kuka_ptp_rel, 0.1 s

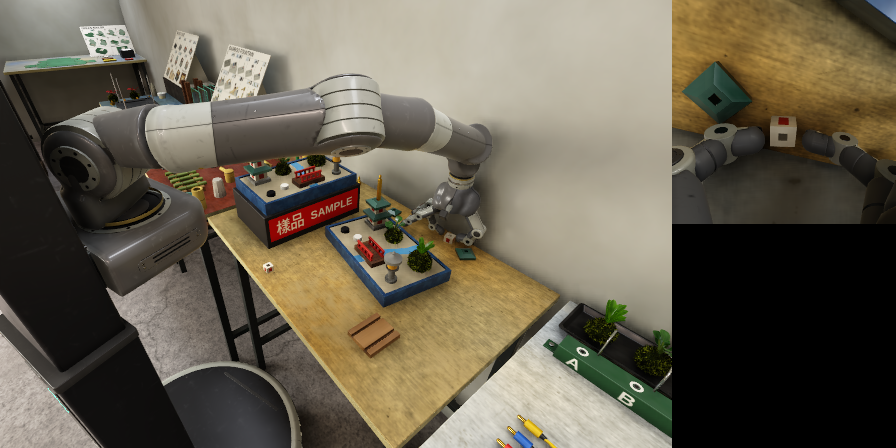R joints 64 78 55 62 -79 71 -116, 645 -442 16, 12 -1 -99, 11 99 1, 34, tips 0 -30 158, 30 125 157, 0 27 160, -30 125 157. Torso joints 781. Base. Camera -175 -585 581, 70 44 -56, 54 -84 0

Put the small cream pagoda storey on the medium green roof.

PTP_REL {A1 -0.14, A2 0.19, A3 -0.09, A4 -0.14, A5 0.00, A6 -0.14, A7 0.06}
GRIP(14.1)
SET_thumb({thumb_x 0.0, thumb_y 8.0, thumb_z 0.0})
SET_middle({middle_x 0.0, middle_y -7.0, middle_z 0.0})
